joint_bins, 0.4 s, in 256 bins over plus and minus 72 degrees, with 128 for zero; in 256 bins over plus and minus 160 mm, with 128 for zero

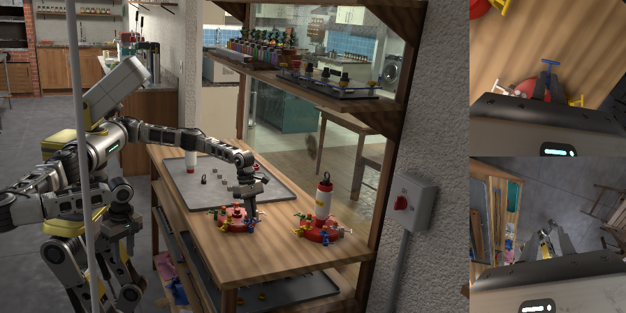R joints 102 93 -98 130 -88 94 -113, 297 -362 101, 0 0 -100, -50 -87 0, 37. L joints 86 5 -85 43 -95 73 -4, 632 22 76, 22 -21 -95, -67 -75 1, 11. Torso joints 419. Base. Camera 736 -1314 796, -12 93 -35, 99 15 5

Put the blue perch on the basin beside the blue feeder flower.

128 128 128 128 128 128 128 85 127 128 128 127 128 127 127 0 128 128 128 128
